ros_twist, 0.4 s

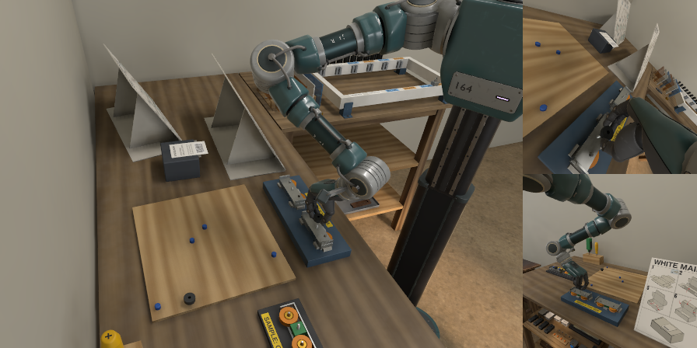R 307 -202 83, -1 0 -100, -32 -95 0, 18, tips 14 30 124, 24 63 125, 6 64 125, -10 43 56, -22 42 51. Base. Camera 968 119 754, -63 -49 -60, -64 77 4

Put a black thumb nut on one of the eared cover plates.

twist: {linear: {x: 0.010, y: 0.004, z: -0.014}, angular: {x: 0.00, y: 0.00, z: 0.00}}
gripper: {position: 0.003}
thumb: {thumb_x: 0.000, thumb_y: 0.000, thumb_z: 0.000}
index: {index_x: 0.000, index_y: 0.000, index_z: 0.000}
middle: {middle_x: 0.000, middle_y: 0.000, middle_z: 0.000}
ring: {ring_x: 0.000, ring_y: 0.000, ring_z: 0.000}
little: {little_x: 0.000, little_y: 0.000, little_z: 0.000}
cmd_vel: {linear: {x: 0.000, y: 0.000}, angular: {z: 0.000}}
